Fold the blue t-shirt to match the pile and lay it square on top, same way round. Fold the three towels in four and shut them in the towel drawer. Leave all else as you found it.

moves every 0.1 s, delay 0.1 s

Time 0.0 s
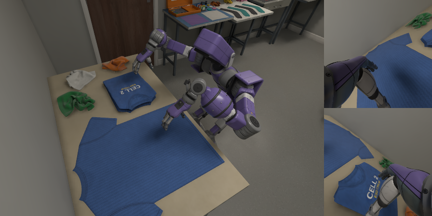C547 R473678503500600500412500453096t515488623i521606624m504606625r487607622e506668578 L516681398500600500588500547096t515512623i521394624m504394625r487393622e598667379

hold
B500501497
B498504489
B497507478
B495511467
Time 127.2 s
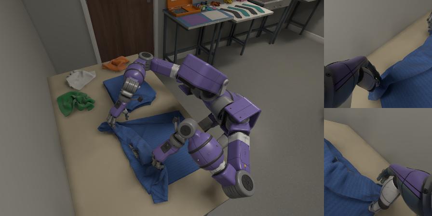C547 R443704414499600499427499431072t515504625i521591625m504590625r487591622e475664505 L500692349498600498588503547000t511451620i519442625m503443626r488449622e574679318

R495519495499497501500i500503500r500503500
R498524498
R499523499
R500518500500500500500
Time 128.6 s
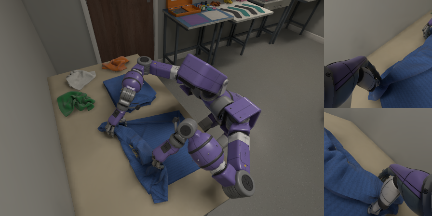C547 R440718411499600499431498428078t515501625i521593626m504594625r487592622e474670503 L500692349498600498588503547000t511451620i519442625m503443626r488449622e574679318

Rt500518500i500490500m500494500r500497500
Rt502532497i499482500m501490499
Rt502534494i499480499m501488499r500495500
Rt501523493i500482497m500484498r500491500
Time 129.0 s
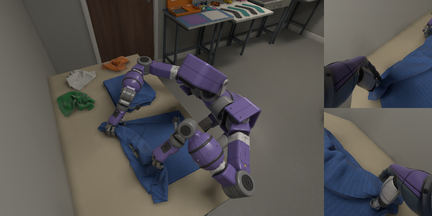C547 R440718411499600499431498428049t516520625i521581626m504587625r487589622e474670503 L500692349498600498588503547000t511451620i519442625m503443626r488449622e574679318

Rt500508496i500491497m500490499
Rt499488502i500505500m500500501r500498500
Rt498472506i500517502m500510502r500505500
Rt499470505i501519502m500512501
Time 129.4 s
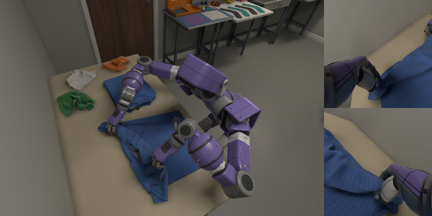C547 R440718411499600499431498428019t516537620i520568624m504574624r487581622e474670503 L500692349498600498588503547000t511451620i519442625m503443626r488449622e574679318

hold
Rt500491500
Ri500501500
Rr500501500
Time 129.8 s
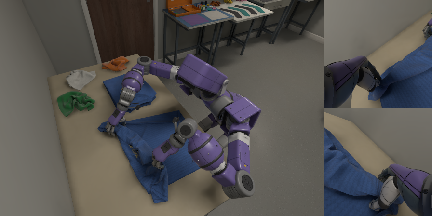C547 R440718411499600499431498428062t515509625i521586626m504586625r487586622e474670503 L500692349498600498588503547000t511451620i519442625m503443626r488449622e574679318

Rt500502500r500496500
Rt500511499i500495500m500497500r500498500
Rt500501500i500498500m500498500
Rt500507500i500495500m500496500r500497500
Rt501516498i500490499m500493499r500494500
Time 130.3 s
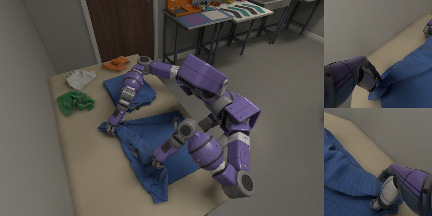C547 R440718411499600499431498428055t515514624i521583626m504585625r487584622e474670503 L500692349498600498588503547000t511451620i519442625m503443626r488449622e574679318

Rt500501500i500498500m500497500r500498500
Rt500494500i500501500
hold
hold
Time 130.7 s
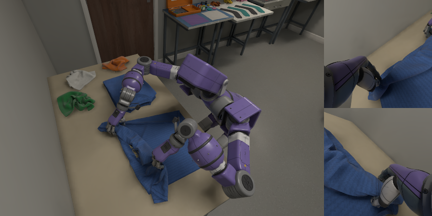C547 R440718411499600499431498428047t515517624i521579625m504580625r487581622e474670503 L500692349498600498588503547000t511451620i519442625m503443626r488449622e574679318

hold
Rt500502500i500499500r500495500
Rt500510499i500495499m500497499r500494500
Rt500502500i500498500m500498500r500498500
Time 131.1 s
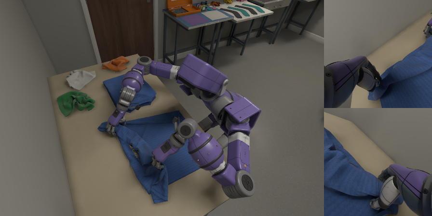C547 R440718411499600499431498428052t515514624i521580625m504581625r487580622e474670503 L500692349498600498588503547000t511451620i519442625m503443626r488449622e574679318

Rt500507499i500496500m500497500r500497500
Rt501516497i500490499m500495500r500496500
Rt500500501i500498500m500496500r500499500
Rt500504500i500496500r500496500
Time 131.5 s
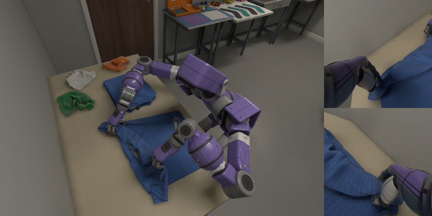C547 R440718411499600499431498428030t516528623i521571625m504576625r487574622e474670503 L500692349498600498588503547000t511451620i519442625m503443626r488449622e574679318

Rt500507499i500495500m500496500r500495500
Rt501517496i499490498m500495499
Ri499492498m500494499r500495499
Rt501514496i500490498m500493499r500495499
